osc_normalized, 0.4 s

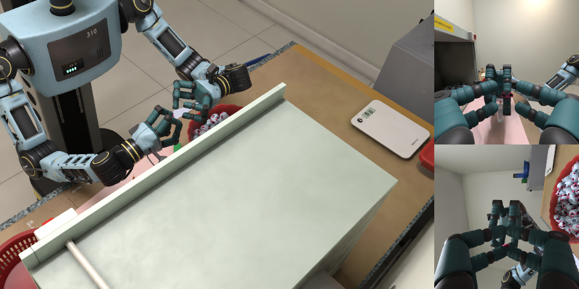R 515 25 231, 7 98 21, 1 21 -98, 0, tips 19 -7 109, 19 7 109, -19 7 110, -19 -6 110. L 498 30 246, -7 -100 7, -100 7 0, 24, tips 19 20 109, 19 -20 109, -19 -20 109, -19 20 109. Camera 1097 -513 1062, -41 50 -76, 71 70 8

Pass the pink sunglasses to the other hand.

[0.000, 0.000, 0.000, 0.000, 0.000, 0.000, 1.00, 0.000, 0.000, 0.000, 0.000, 0.000, 0.000, 0.000, 0.000, 0.000, 0.000, 0.000, 0.000, -0.005, -0.078, 0.005, 0.000, 0.000, 0.000, 0.57, 0.000, 0.000, 0.000, 0.000, 0.000, 0.000, 0.000, 0.000, 0.000, 0.000, 0.000, 0.000]
